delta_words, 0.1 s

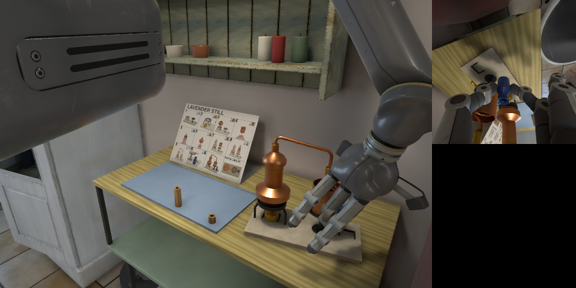R 245 369 498, -18 94 28, -85 -1 -53, 22, tips 0 -25 175, 30 102 174, 0 21 177, -30 94 176. Base. Camera 484, -1 38 93, 100 2 0

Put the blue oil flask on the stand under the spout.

R right 36 down 32 away 6 ccw 7 close 15t500511496i500506496m500483494 B500500500
